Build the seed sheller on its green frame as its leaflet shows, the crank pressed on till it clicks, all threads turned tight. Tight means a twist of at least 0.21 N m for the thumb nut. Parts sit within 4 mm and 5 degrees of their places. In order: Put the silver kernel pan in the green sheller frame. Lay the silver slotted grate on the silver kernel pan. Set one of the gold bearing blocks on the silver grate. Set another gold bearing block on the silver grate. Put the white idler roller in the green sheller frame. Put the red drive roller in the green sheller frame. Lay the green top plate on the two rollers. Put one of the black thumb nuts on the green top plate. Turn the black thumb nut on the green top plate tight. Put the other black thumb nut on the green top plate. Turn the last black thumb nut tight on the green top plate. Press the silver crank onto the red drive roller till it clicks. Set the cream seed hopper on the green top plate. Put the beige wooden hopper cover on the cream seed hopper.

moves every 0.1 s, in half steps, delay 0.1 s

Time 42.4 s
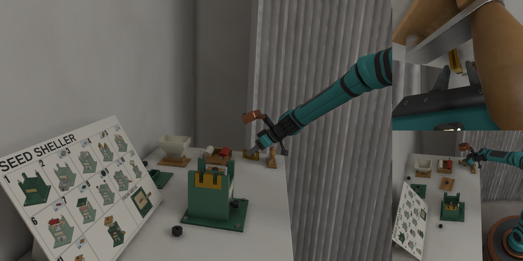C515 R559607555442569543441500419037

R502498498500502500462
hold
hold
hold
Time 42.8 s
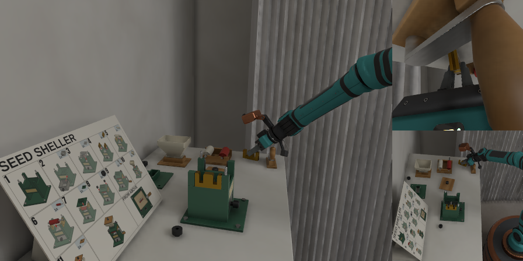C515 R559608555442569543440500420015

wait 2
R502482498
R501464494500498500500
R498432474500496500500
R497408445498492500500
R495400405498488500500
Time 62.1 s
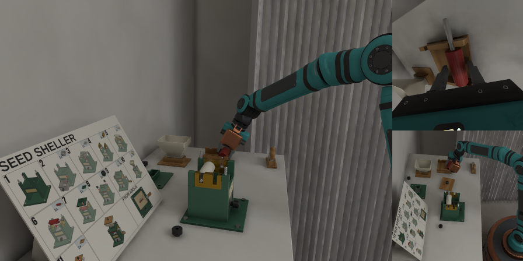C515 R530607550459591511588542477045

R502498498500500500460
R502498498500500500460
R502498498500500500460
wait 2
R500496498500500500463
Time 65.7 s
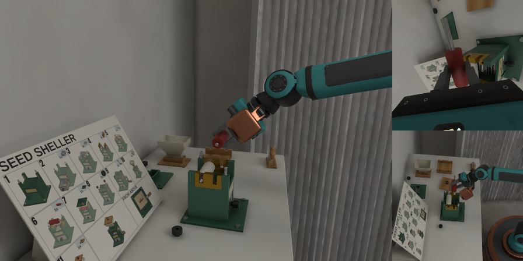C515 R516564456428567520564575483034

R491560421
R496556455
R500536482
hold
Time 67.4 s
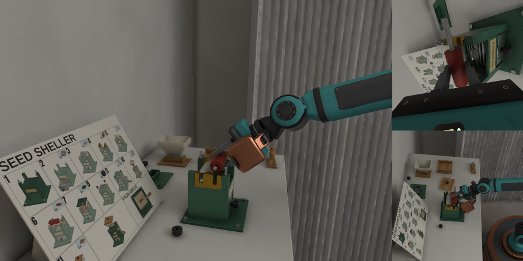C515 R514575443425563520561578484034

R502532500
R502530500
R502528500
R502526500
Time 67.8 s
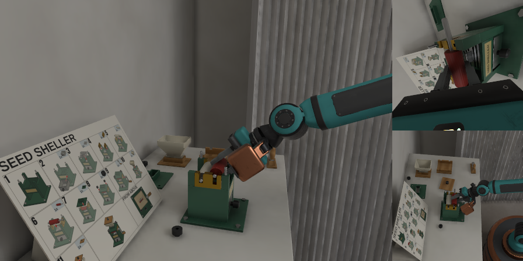C515 R514581443425563520561578484034

R502518500
hold
hold
hold
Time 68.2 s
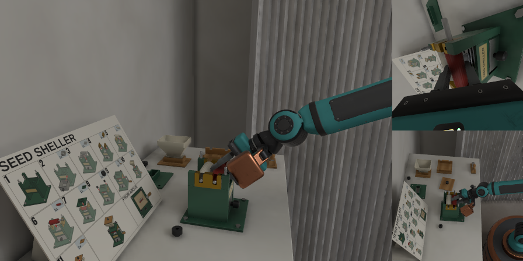C515 R514585443425563520561578484034

R502498500500500500510
R502498500500500500508
hold
hold
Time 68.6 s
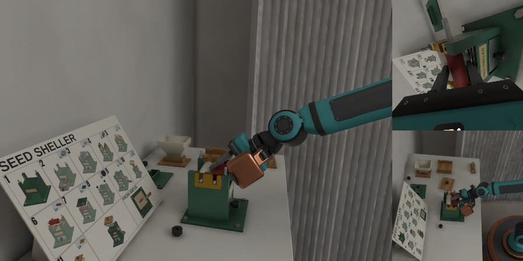C515 R514585443425563520561578484042

R504496498
R513488495
R527478492
R543460488500502502500
R555442487496504502540
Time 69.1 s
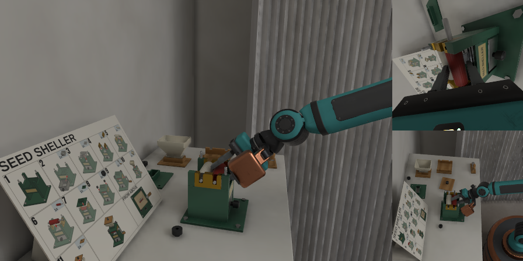C515 R515583443425563520561578484042

R555408487486512505540
R541380492473520508540
R501370514459532512526
R458384540451538513500
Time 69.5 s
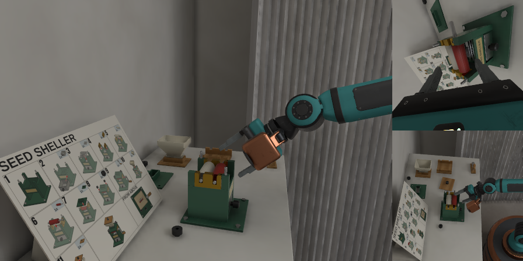C515 R524571441424563520558578476086

R413430570444544515500
R383474592442546517500
R368514602442546517500
R366534606442546519500
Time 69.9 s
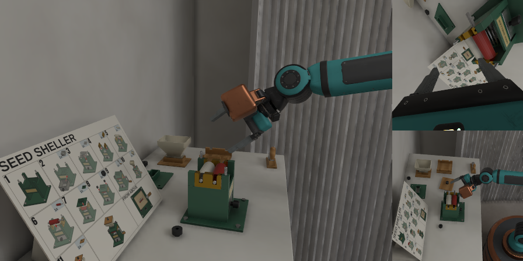C515 R514557449424562519543569442094

R368548606442546519500
R372554605442548519500
R376560607442548519500
R381568607442548519500
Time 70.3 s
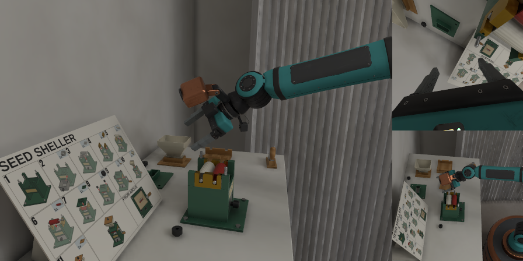C515 R492563466423561518518548414094

R395580611442546519500
R409592610444544517500
R430602606455538514500
R447604593465530511500
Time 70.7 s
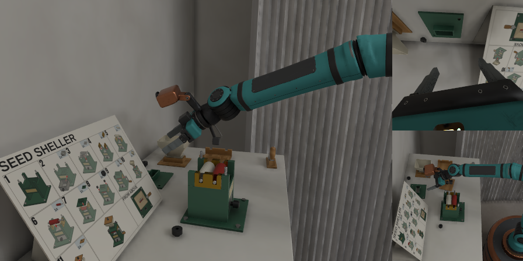C515 R474575484422560518490517402094

R465590569479518508500
R478568542
R488538519
hold
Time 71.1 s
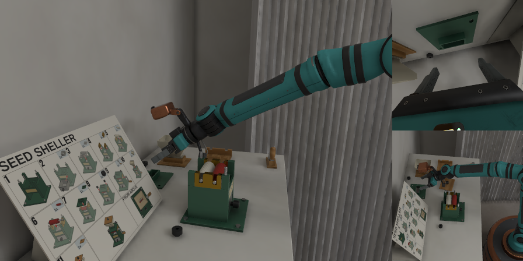C515 R466591497421559518477499403094

hold
R502498500
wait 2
R496510500
R490524499
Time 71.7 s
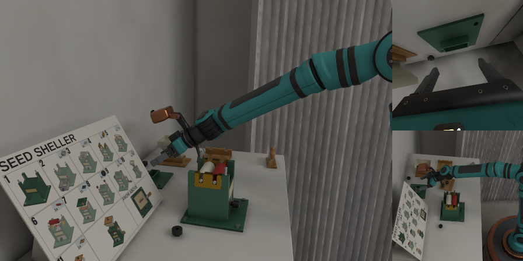C515 R465593498421558519477500403094

R482544500
R476558500
R476562502
R476558502
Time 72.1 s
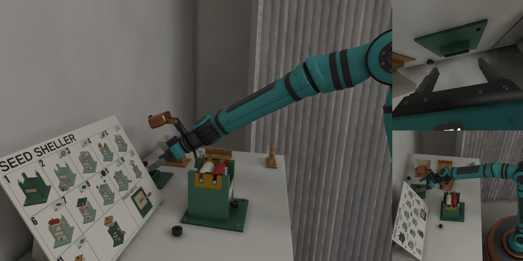C515 R463599498421559519477500403094

R482546502
R486532501
R494518501
R498508500
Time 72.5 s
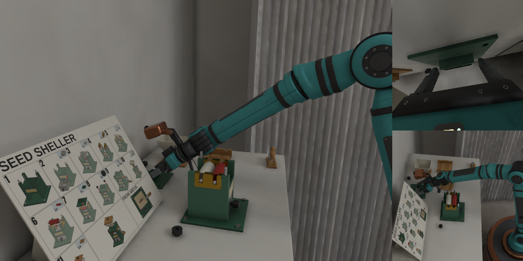C515 R459608499421559519477500403094

hold
R502498498500500500460
R502496498500502500460
R502496498500502500460
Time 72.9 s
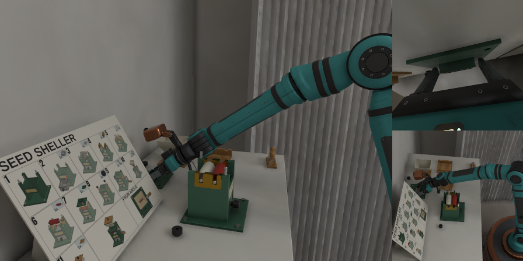C515 R459609499421559519477500403092

R502496498502500500460
R502496498502500500490
R502496498500500500490
R502496498500500500490
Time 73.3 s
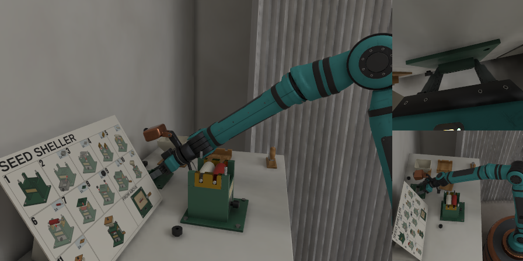C515 R459609499421559519476500403072

hold
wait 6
R500494498
hold
hold
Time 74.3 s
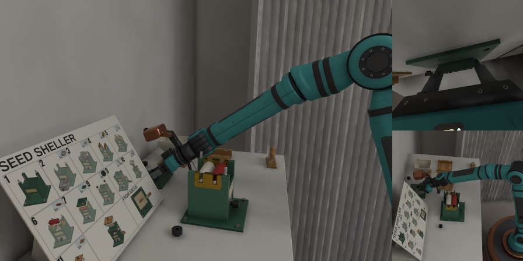C515 R459609499421559519476500403072

R502494498
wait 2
R502482498
R502464498
R502428498
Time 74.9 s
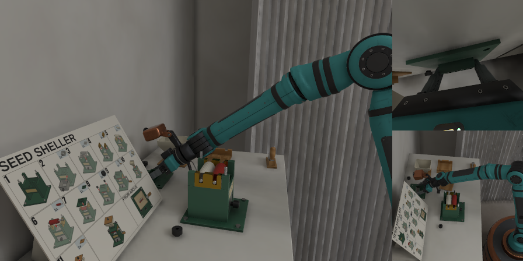C515 R459609499421559519476500403072

R502396498
R504364496
R509344493
R517336486
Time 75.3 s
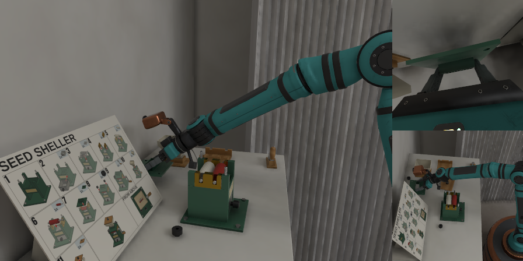C515 R459596499421559519476500403072

R530338477
R548348462502502502500
R567362448
R591392428
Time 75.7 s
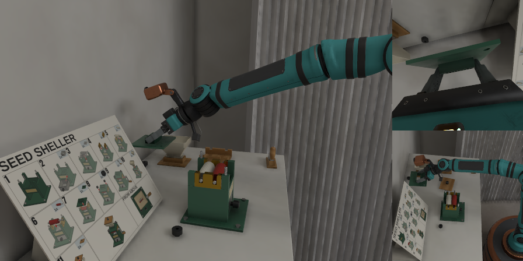C515 R462570496421559519476500403072

R608424414500502500500
R619458405
R624484399
R624502395
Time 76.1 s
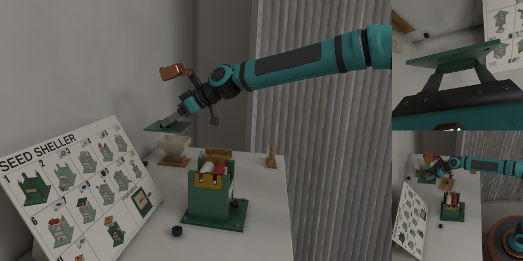C515 R478556483421558520475500403072

R623510391
R617514384
R608520379
R584528377
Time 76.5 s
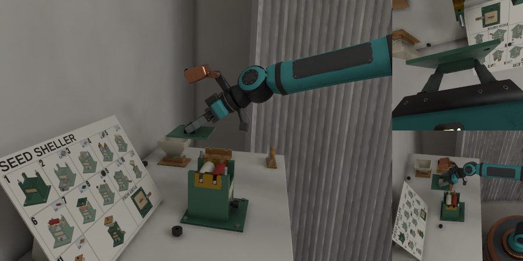C515 R498557466421558521475500403072

R557536385
R532538413
R515536443
R507524472498500500500
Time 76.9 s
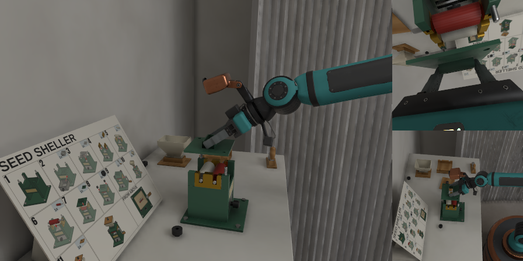C515 R509562447422558521475500403072

hold
R502502496
hold
hold
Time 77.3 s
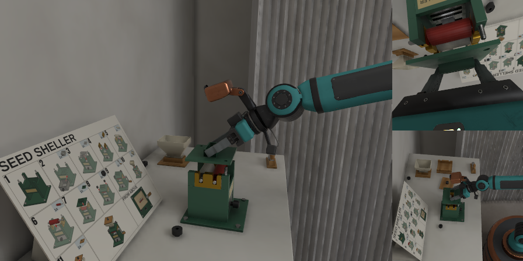C515 R509566444422559520475500403072

hold
hold
hold
R502498500
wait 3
R504500500
R504506500
R504510500
R502512500
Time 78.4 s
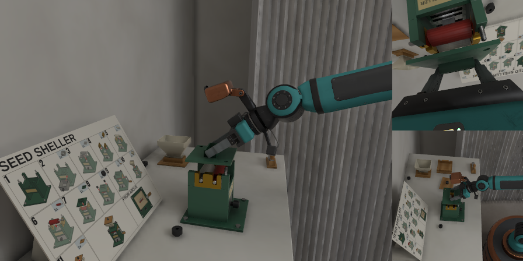C515 R510567444422559520475500403072

R502512500
R502514498
R502516498
R502520498
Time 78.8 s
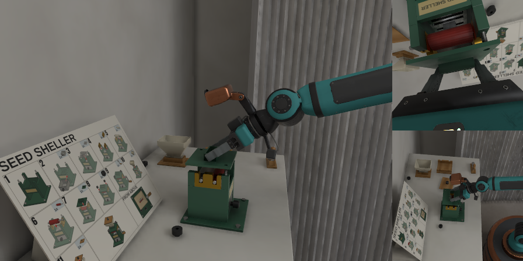C515 R510569444422559520475500403072

R502522500
R502522500
hold
hold
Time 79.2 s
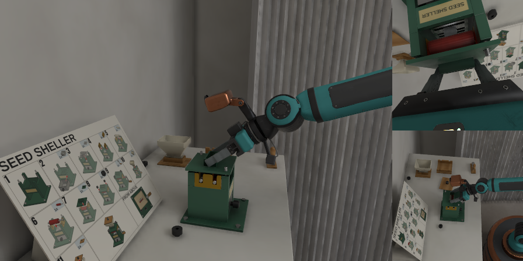C515 R510573444422559520475500403072

hold
R502498500500500500514
hold
hold
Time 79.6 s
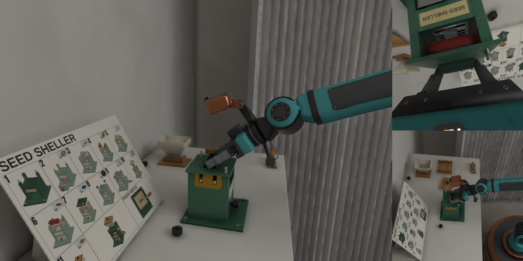C515 R510574444422559520474500403080

hold
R504496498
R508486497
R516470496
R527444494
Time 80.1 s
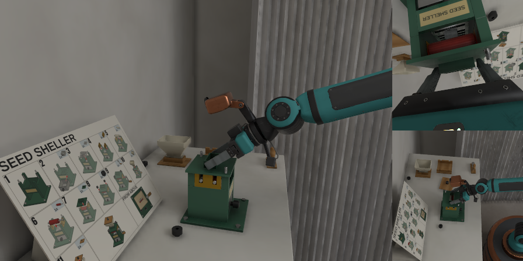C515 R510574444422559520475500403086

R531420495500504500460
R520396506500508498500
R496390524498516496500
R454420560499522492500
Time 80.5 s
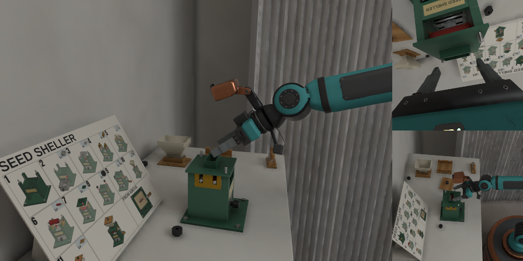C515 R514563443422559522473500404086

R419462591499526492500
R393506613499528494500
R384528622498528496500
R386538622500528498500
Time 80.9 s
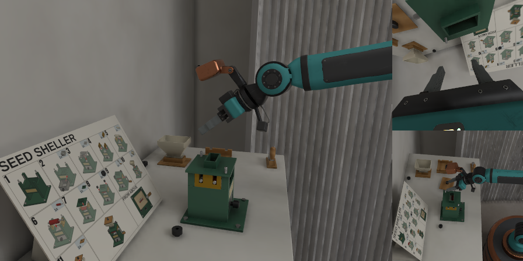C515 R504554455428563530461500408054

R388542622502528498500
R390544620502526500500
R390548620504526500500
R394552621504526502500
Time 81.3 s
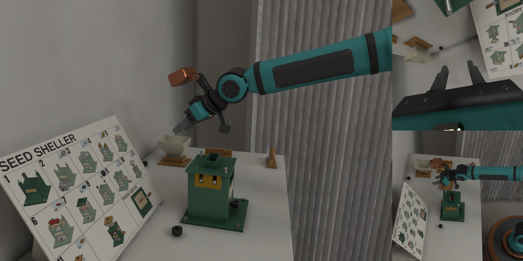C515 R485560475435564541447500415046

R398556623504526502500
R406560626506524505500
R414566629505522507500
R424576629505520507500
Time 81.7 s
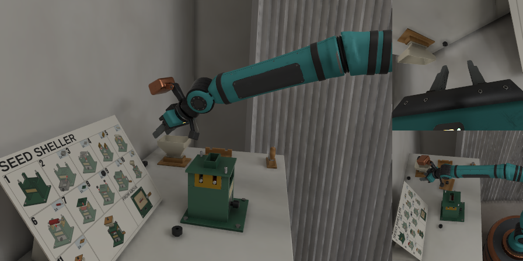C515 R468570495441563550436501423046

R436584627505520509500
R449588620503516506500
R458586607503512506500
R470572580
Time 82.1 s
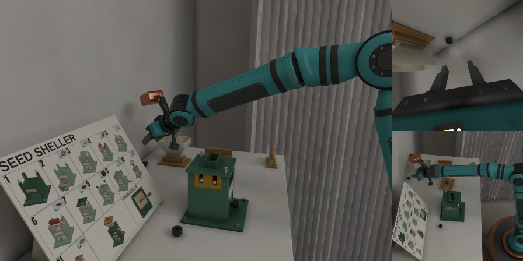C515 R456583516445560558427500431046

R479554552
R490528525
R497510510
hold
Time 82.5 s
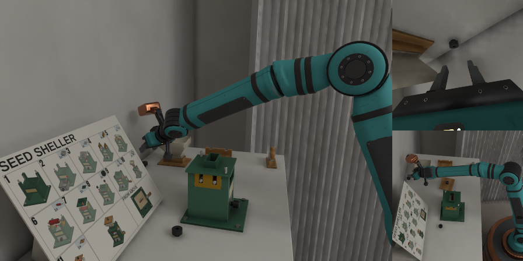C515 R452594527446559560426500433046

hold
hold
R498510502
R493522507
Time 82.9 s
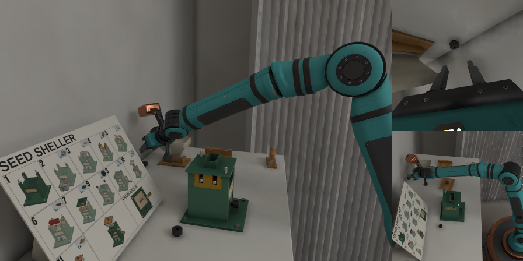C515 R451594528446559560426500433046

R489544513
R484556517
R484560519
R484558517
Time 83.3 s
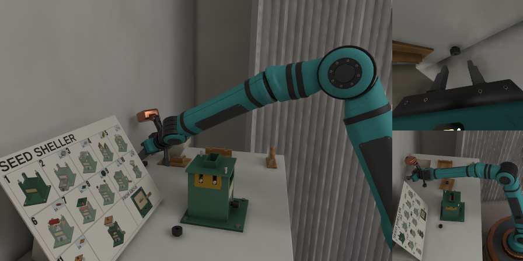C515 R449601530446559560426500433046

R489546513
R491532509
R495518506
hold
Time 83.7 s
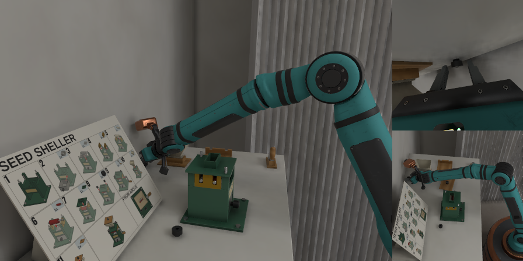C515 R447610532446559560426500433046

hold
R502496498500500500460
R502496498500500500460
R502496498500500500460
